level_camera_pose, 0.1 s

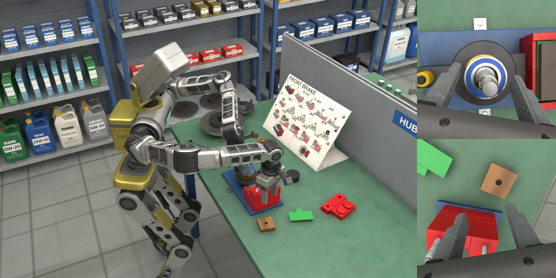R 175 1017 1054, 0 100 0, -67 0 -74, 50. L 114 1054 1265, 34 94 4, 13 -1 -99, 65. Base. Camera 1149, -3 58 81, 100 5 0
R544754514500600500433500426050 L528764566534594504513499401065 B500500500

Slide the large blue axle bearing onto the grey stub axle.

L529761567520598502513500401065
